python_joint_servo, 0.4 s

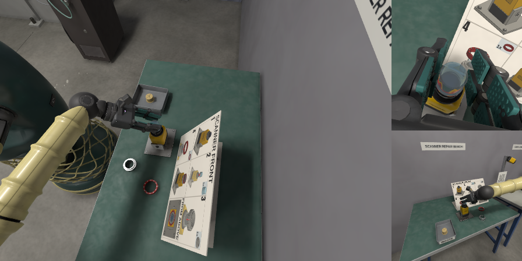R joints 132 62 62 135 55 70 83, 689 -242 180, 82 -3 -57, -4 -100 0, 34. Torso joints 430. Camera 792 -607 813, 7 44 -89, 99 -12 2
arm.servo_j([2.312, 1.076, 1.074, 2.360, 0.962, 1.217, 1.457])
arm.gripper.move(0.034)
torso.move(0.430)

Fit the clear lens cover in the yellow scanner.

arm.servo_j([2.293, 1.076, 1.061, 2.368, 0.928, 1.212, 1.477])
arm.gripper.move(0.026)
